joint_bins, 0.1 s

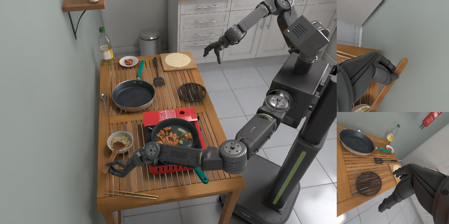R joints 139 18 -119 110 -87 69 -84, 486 -25 301, 0 0 -100, 98 -18 0, 81, tips 13 -10 103, 18 89 104, 3 90 105, -11 90 102, -24 88 86. L joints 94 89 -106 74 -139 32 19, 513 749 208, 94 34 -2, 22 -57 79, 0, tips 14 -34 103, 18 -45 105, 4 -43 105, -10 -41 101, -23 -72 92. Torso joints 625. Camera -32 1091 1108, 42 -57 -71, -81 -58 -1

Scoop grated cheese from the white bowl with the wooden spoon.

128 128 128 128 128 128 128 255 128 128 128 128 128 128 128 128 128 128 128 128 128 128 128 136 116 121 124 131 146 123 0 128 128 128 128 128 128 128 128 128 128 128 128 128 128 128 128
